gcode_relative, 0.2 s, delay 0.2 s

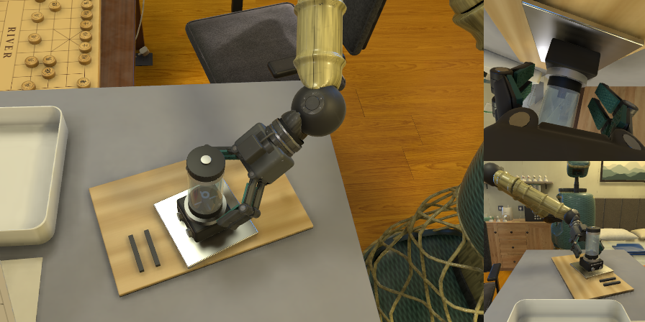R 720 -66 85, 79 23 -57, -29 96 -1, 102. Camera 808 364 813, -17 -55 -81, -98 21 7

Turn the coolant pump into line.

G91 G1 X1.6 Y0.6 Z-4.1
